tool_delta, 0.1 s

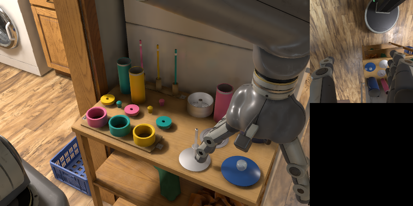R 163 454 377, 0 100 0, -78 0 63, 152, tips 0 -92 176, 30 90 178, 0 90 178, -30 90 178. Base. Camera 823, -2 62 78, 100 3 0

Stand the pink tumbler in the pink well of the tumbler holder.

R500500500500500500500 B545501514
